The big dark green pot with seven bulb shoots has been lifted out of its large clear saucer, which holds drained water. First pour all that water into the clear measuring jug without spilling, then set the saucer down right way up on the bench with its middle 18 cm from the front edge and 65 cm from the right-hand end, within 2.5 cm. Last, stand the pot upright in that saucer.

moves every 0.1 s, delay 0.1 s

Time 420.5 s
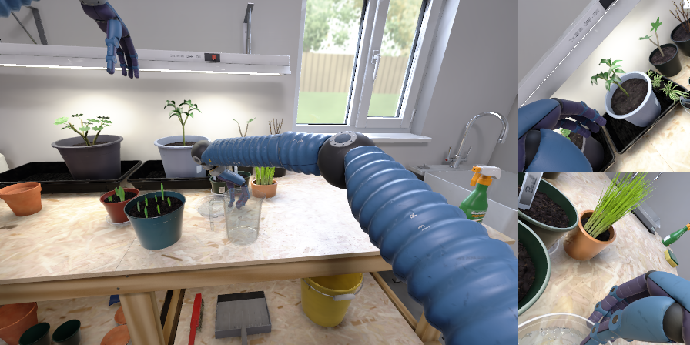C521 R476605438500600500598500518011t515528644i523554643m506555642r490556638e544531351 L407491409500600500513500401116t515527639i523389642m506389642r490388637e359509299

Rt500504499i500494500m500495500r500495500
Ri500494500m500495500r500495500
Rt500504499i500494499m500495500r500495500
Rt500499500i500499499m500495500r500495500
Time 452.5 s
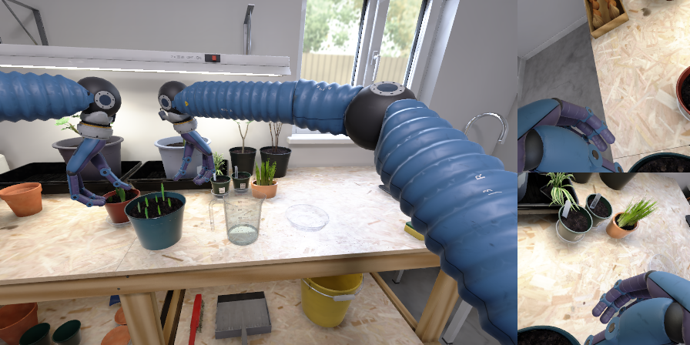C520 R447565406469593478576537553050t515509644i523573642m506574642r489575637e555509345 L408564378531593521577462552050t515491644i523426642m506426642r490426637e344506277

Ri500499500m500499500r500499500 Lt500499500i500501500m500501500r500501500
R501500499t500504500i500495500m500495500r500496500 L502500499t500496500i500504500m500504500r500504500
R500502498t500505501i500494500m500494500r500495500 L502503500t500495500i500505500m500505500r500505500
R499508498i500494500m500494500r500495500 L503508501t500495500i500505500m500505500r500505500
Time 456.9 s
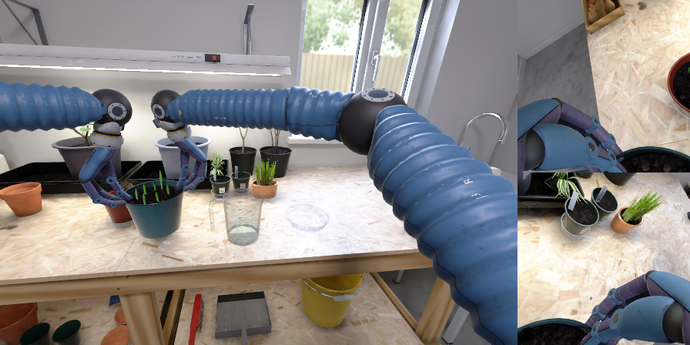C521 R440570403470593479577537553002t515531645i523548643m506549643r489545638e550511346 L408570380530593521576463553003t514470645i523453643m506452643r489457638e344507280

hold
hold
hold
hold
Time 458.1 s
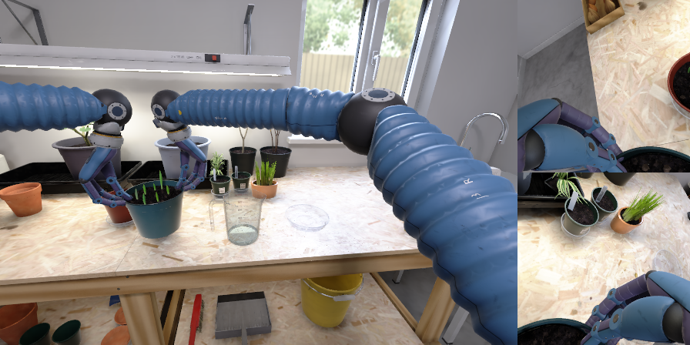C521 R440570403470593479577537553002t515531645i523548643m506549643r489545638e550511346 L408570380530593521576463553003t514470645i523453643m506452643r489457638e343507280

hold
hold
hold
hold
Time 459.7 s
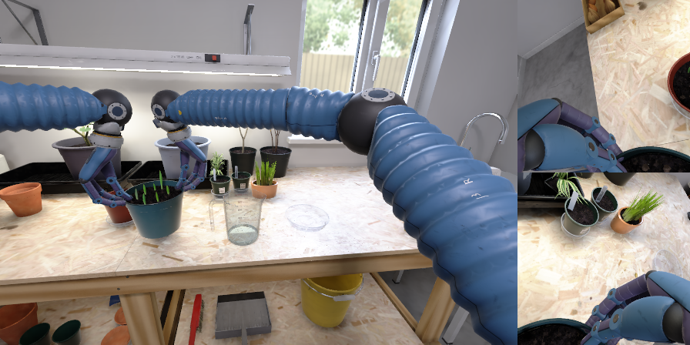C521 R440570403470593479577537553002t515531645i523548643m506549643r489545638e550511346 L408570380530593521576463553003t514470645i523453643m506452643r489457638e343507280

hold
hold
hold
hold
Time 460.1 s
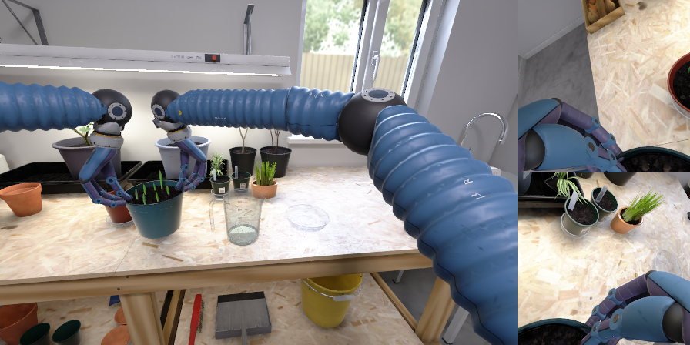C521 R440570403470593479577537553002t515531645i523548643m506549643r489545638e550511346 L408570380530593521576463553003t514470645i523453643m506452643r489457638e343507280

hold
hold
hold
hold
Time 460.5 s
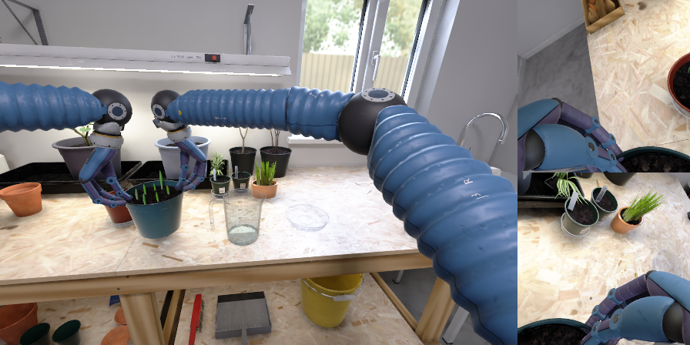C521 R440570403470593479577537553002t515531645i523548643m506549643r489545638e550511346 L408570380530593521576463553003t514470645i523453643m506452643r489457638e343507280

hold
hold
hold
hold
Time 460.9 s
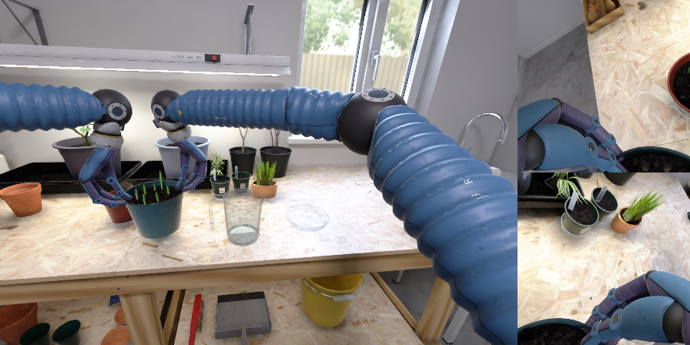C521 R440570403470593479577537553002t515531645i523548643m506549643r489545638e550511346 L408570380530593521576463553003t514470645i523453643m506452643r489457638e343507280

hold
hold
hold
hold
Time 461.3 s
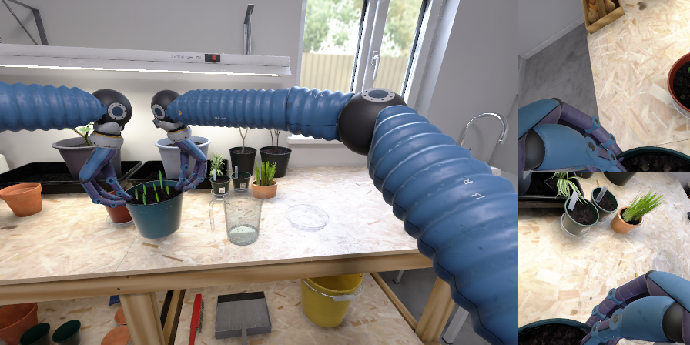C521 R440570403470593479577537553002t515531645i523548643m506549643r489545638e550511346 L408570380530593521576463553003t514470645i523453643m506452643r489457638e343507280

hold
hold
hold
hold
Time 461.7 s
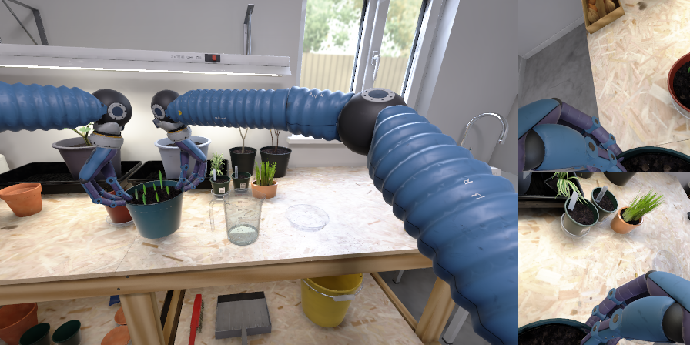C521 R440570403470593479577537553002t515531645i523548643m506549643r489545638e550511346 L408570380530593521576463553003t514470645i523453643m506452643r489457638e343507280

hold
hold
hold
hold
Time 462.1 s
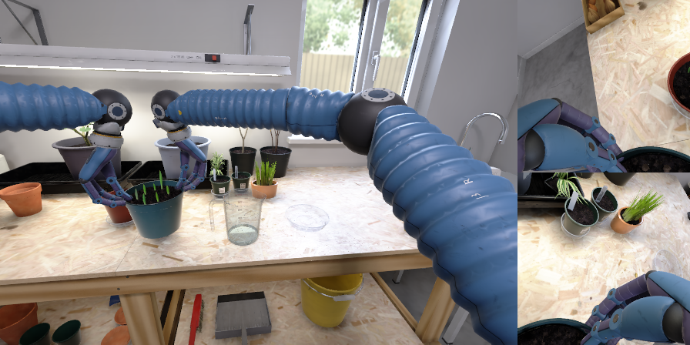C521 R440570403470593479577537553002t515531645i523548643m506549643r489545638e550511346 L408570380530593521576463553003t514470645i523453643m506452643r489457638e343507280

hold
hold
hold
hold
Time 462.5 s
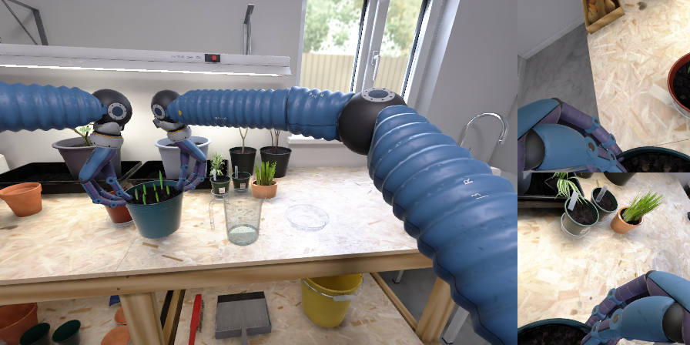C521 R440570403470593479577537553002t515531645i523548643m506549643r489545638e550511346 L408570380530593521576463553003t514470645i523453643m506452643r489457638e343507280

hold
hold
hold
hold
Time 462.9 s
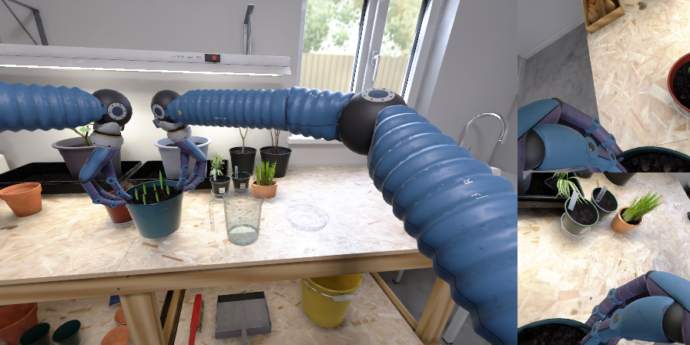C521 R440570403470593479577537553002t515531645i523548643m506549643r489545638e550511346 L408570380530593521576463553003t514470645i523453643m506452643r489457638e343507280

hold
hold
hold
hold
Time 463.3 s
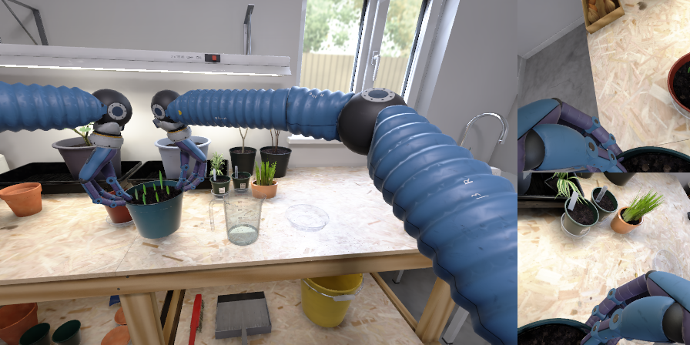C521 R440570403470593479577537553002t515531645i523548643m506549643r489545638e550511346 L408570380530593521576463553003t514470645i523453643m506452643r489457638e343507280

hold
hold
hold
hold
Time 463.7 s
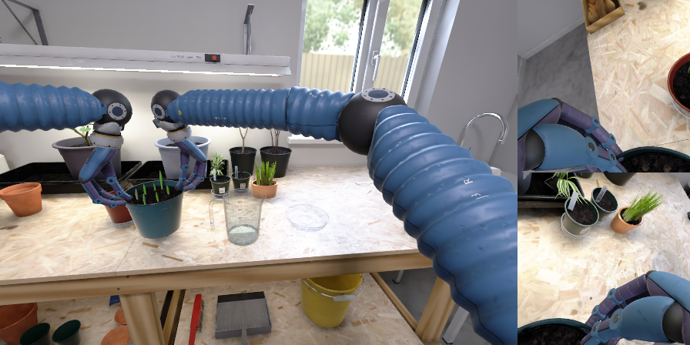C521 R440570403470593479577537553002t515531645i523548643m506549643r489545638e550511346 L408570380530593521576463553003t514470645i523453643m506452643r489457638e343507280

hold
hold
hold
hold
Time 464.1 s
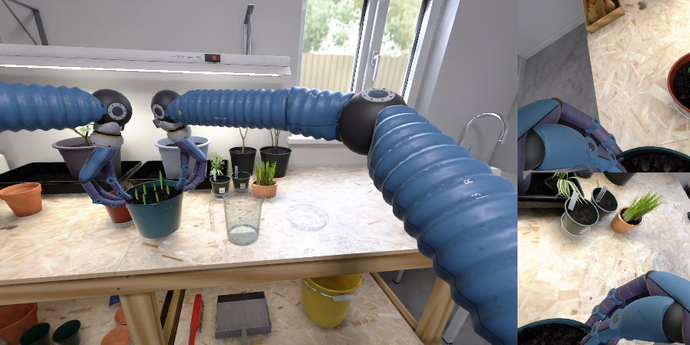C521 R440570403470593479577537553002t515531645i523548643m506549643r489545638e550511346 L408570380530593521576463553003t514470645i523453643m506452643r489457638e343507280

R500493496 L504493500
R502490497 L505489501
R504484497500501501500 L508484501501501499500
R506480497 L510480502
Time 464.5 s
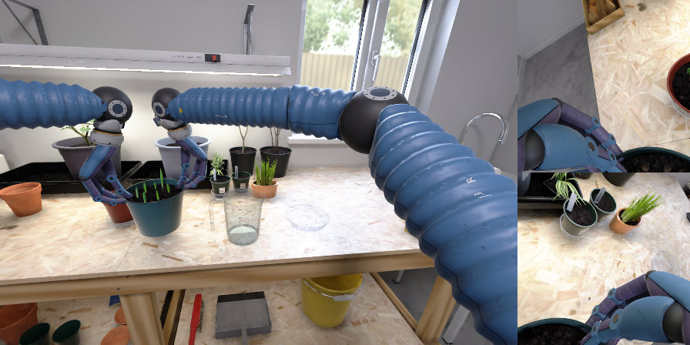C521 R441568403470593479577537552002t515531645i523548643m506549643r489545638e551510345 L408568381530593521576463553003t514470645i523453643m506452643r489457638e344506280

R508473498499502501500e499491496 L511473503501502499500e512487505
R510468498499502501500 L513468504e519475503
R513461498500502501500 L516461504501502500500e521474504
R516458498500503501500 L518458504501503500500e520481507
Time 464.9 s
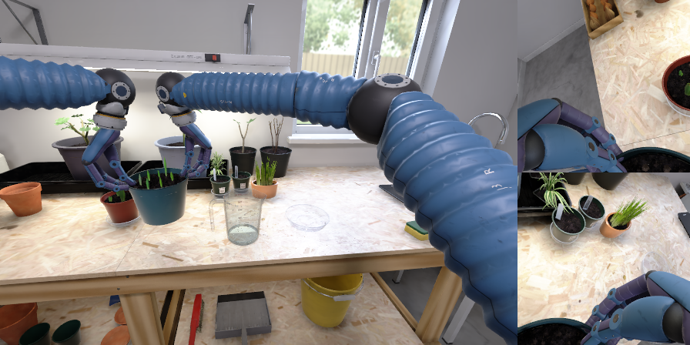C521 R445558403469593480578537550002t515531645i523548643m506549643r489545638e553506343 L412558382531593520578463551003t514470645i523453643m506452643r489456638e348500280

R519455500500503501500 L522456507501504499500e525476507
R523458500499504501500 L525459508500504499500e530472507
R528462500499505501500 L529462509501505500500e530477511
R532467500500505501500 L533467510501505500500e528486516
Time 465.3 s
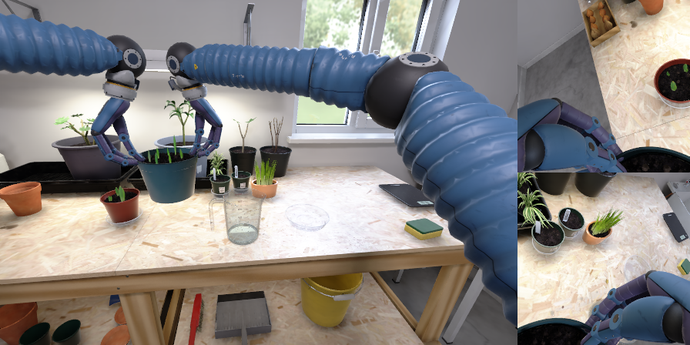C521 R456540405468593482581537545002t515531645i523548643m506549643r489545638e560497339 L421540385532593518581464546002t514470645i523453643m506452643r489456638e361486282

R536474501500506501500 L536474512501506499500e528492520
R540479501500507501500e522484489 L540480513501507499500e529495522
R544485502499507501500e526484488 L544486514501508499500e532497524
R547488501500508501500e528485487 L547489515501508499500e535498526
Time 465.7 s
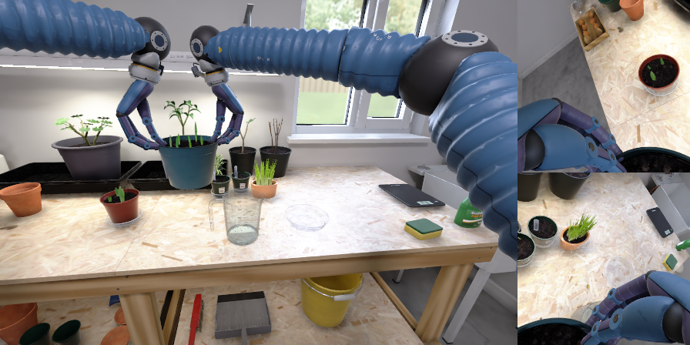C521 R473533407466593485585537537002t515531645i523548643m506549643r489545638e572490335 L436533391534593514585463538002t514470645i523453643m506452643r489456638e372482289

R549493502500508500500e529487487 L550492516501508499500e537500528
R551494502500509500500e531493490 L551496516501508499500e538503529
R551495502499509501500e533500493 L552497517501509499500e540504528
R551497502499509501500 L552497517501509499500e542505527
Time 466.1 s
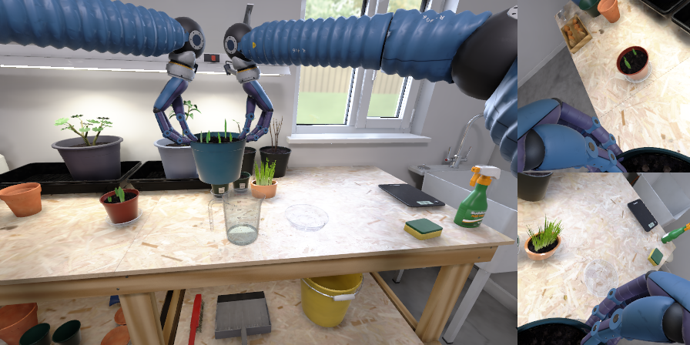C521 R494532409464593490589537526002t515532645i523549643m506549643r489545638e587486329 L456532398535593510589464527002t514470645i523453643m506452643r489456638e387481299

R550495503500508501500 L552497517501509499500e543507527
R549495502500508500500 L552497516501509499500e544508526
R549497501500509500500 L551497515501509499500e545509524
R547499501500509501500 L549500515501508499500e545511523
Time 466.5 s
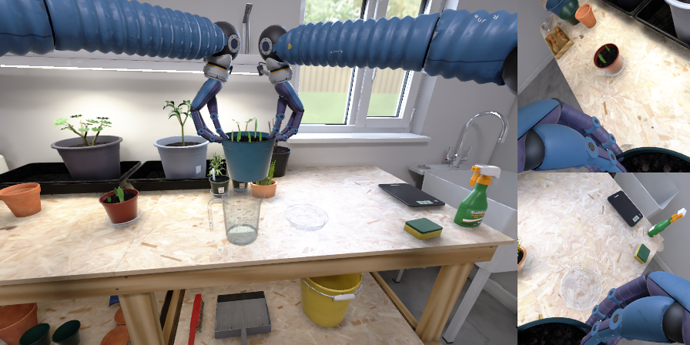C521 R513532411463593494592537516002t515532645i523549643m506549643r489545638e598486325 L474532405536593506592464516002t514470645i523453643m506452643r489456638e400482306

R545502502500508501500 L548503515501508498500e544514523
R542505502500507500500 L546506515501508498500e543516521
R539510502500507500500 L543511514501507499500e542518520
R537513502500507500500 L541515513501507499500e540520519
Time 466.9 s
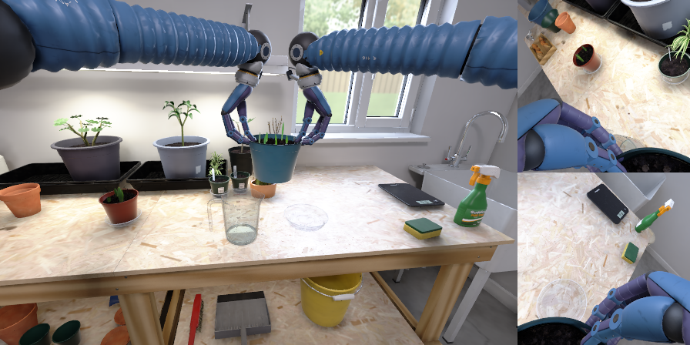C521 R537534414463593498593537505002t515532645i523549643m506549643r490545638e615488323 L497534413536593501593464505002t514470645i523453643m506452643r489456638e421485315

R535516501500507501500 L539518512501507498500e537521518
R533521500500507501500 L537522510501506499500e534529521
R530523501500506500500 L535523509501505499500e528538523
R526523501500505500500 L531524509501505499500e524543524
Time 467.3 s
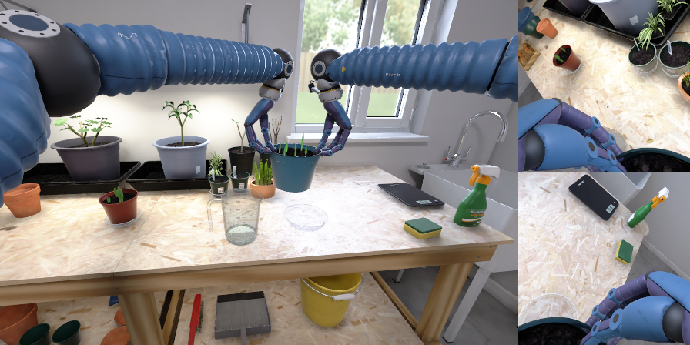C521 R552544416463593502593537496002t515532645i523549643m506549643r490545638e626493320 L512543418536593498593464496002t514470645i523453643m506452643r489456638e434493322

R521520501500504501500 L525522507500504498500e521542522
R517515500500504501500 L522518505500504498500e521534516
R514512499500503500500 L518514503
R511509498501502500500 L515510502501502499500
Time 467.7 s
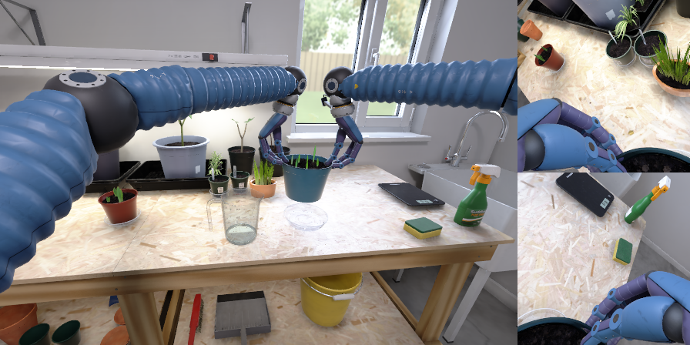C521 R562553416463593504592537489002t515532645i523549643m506549643r490545638e633498318 L522553422537593495592463490002t514470645i523453643m506452643r489456638e441507329

R507505499 L511505501
R503502499500501501500 L507502500500501499500
L503500499
hold
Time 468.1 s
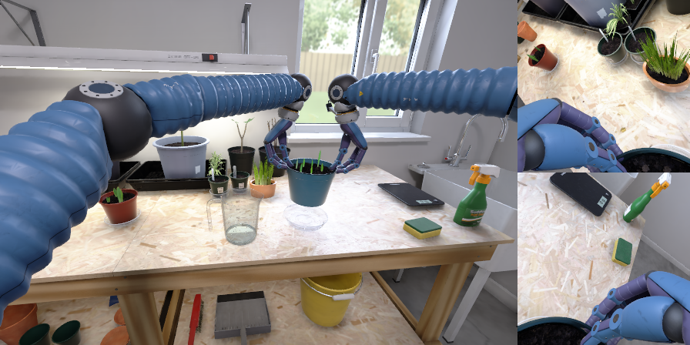C521 R565557417463593505592537488002t515532645i523549643m506549643r490544638e636500317 L526557423536593495592463489003t514470645i523453643m506452643r489456638e445510331

hold
hold
hold
L502497498
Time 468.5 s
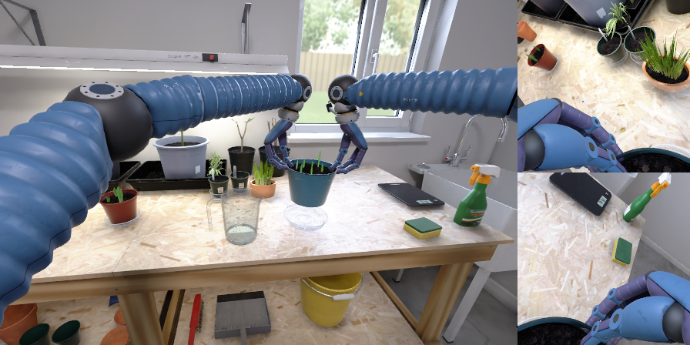C521 R566557417463593505592537488002t515532645i523549643m506549643r490545638e636500317 L526557423536593495592463489002t514470645i523453643m506452643r489456638e445510331

hold
hold
R497495498
hold
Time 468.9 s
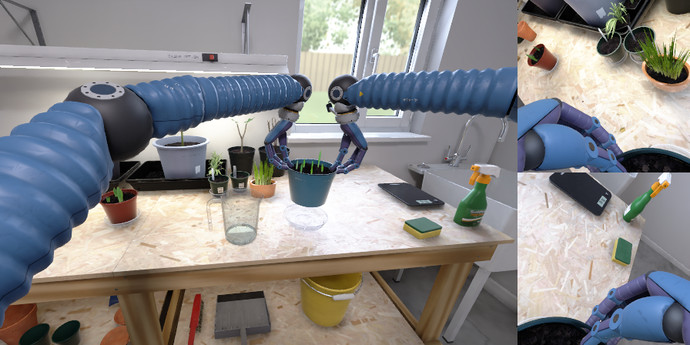C521 R566557417463593505592537488002t515532645i523549643m506549643r490545638e636501317 L526557423536593495592463489002t514470645i523453643m506452643r489456638e445510331

hold
hold
hold
hold
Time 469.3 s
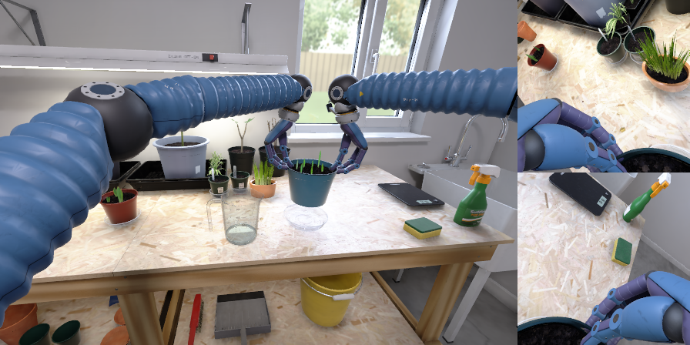C521 R566557417463593505592537488002t515532645i523549643m506549643r490544638e636500317 L526557423536593495592463489002t514470645i523453643m506452643r489456638e445510331

hold
hold
hold
hold
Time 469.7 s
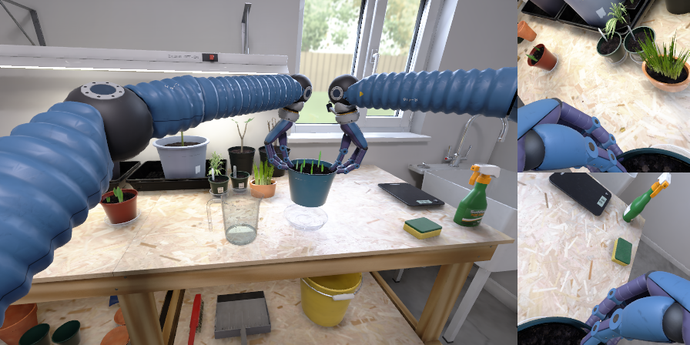C521 R566557417463593505592537488002t515532645i523549643m506549643r490544638e636500317 L526557423536593495592463489002t514470645i523453643m506452643r489456638e445510331

hold
hold
hold
hold
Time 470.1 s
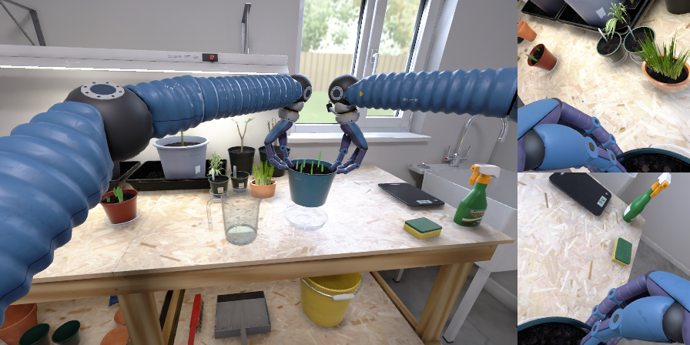C521 R566557417463593505592537488002t515532645i523549643m506549643r490544638e636500317 L526557423536593495592463489002t514470645i523453643m506452643r489456638e445510331

hold
hold
hold
hold
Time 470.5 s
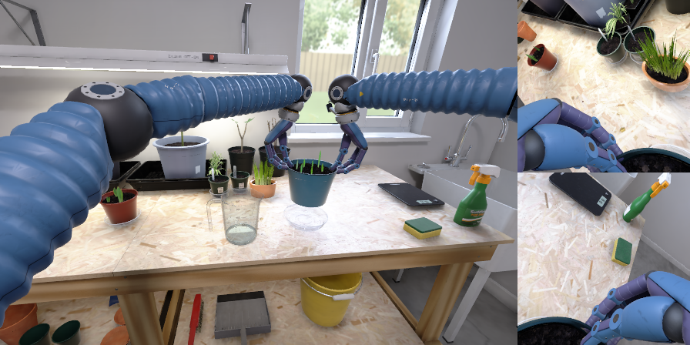C521 R566557417463593505592537488002t515532645i523549643m506549643r490544638e636500317 L526557423536593495592463489002t514470645i523453643m506452643r489456638e445510331

hold
hold
hold
hold
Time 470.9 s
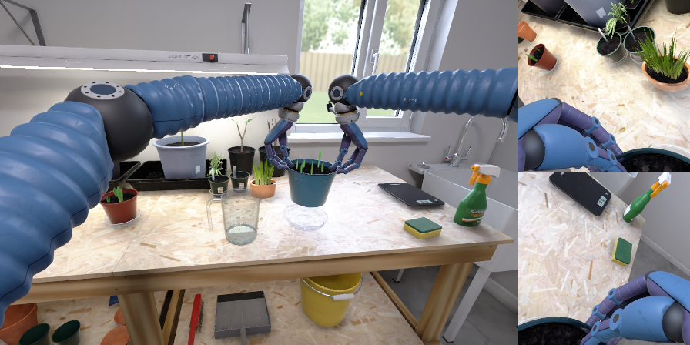C521 R566557417463593505592537488002t515532645i523549643m506549643r490544638e636500317 L526557423536593495592463489002t514470645i523453643m506452643r489456638e445510331

hold
hold
hold
hold
